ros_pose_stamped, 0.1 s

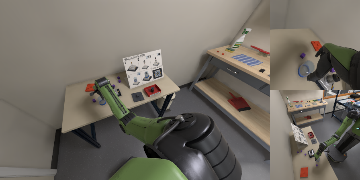R 661 -114 958, 1 0 -100, 99 11 1, 51, tips 15 2 125, 15 92 126, 6 44 74, -10 40 66. Head -38 48. Camera 112 -49 1544, 53 -41 -74, -62 -79 0
pose: {position: {x: 0.6608, y: -0.1138, z: 0.9578}, orientation: {x: 0.666, y: 0.746, z: 0.006, w: 0.005}}
gripper: {position: 0.0507}
thumb: {thumb_x: 0.0153, thumb_y: 0.0020, thumb_z: 0.1248}
index: {index_x: 0.0154, index_y: 0.0915, index_z: 0.1257}
middle: {middle_x: 0.0057, middle_y: 0.0438, middle_z: 0.0744}
ring: {ring_x: -0.0099, ring_y: 0.0401, ring_z: 0.0663}
head: {pan: -0.664, tilt: 0.838}

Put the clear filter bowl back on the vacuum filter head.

pose: {position: {x: 0.6603, y: -0.1104, z: 0.9569}, orientation: {x: 0.662, y: 0.749, z: 0.000, w: 0.001}}
gripper: {position: 0.0505}
thumb: {thumb_x: 0.0152, thumb_y: 0.0021, thumb_z: 0.1248}
index: {index_x: 0.0154, index_y: 0.0917, index_z: 0.1257}
middle: {middle_x: 0.0057, middle_y: 0.0438, middle_z: 0.0745}
ring: {ring_x: -0.0100, ring_y: 0.0401, ring_z: 0.0664}
head: {pan: -0.661, tilt: 0.838}
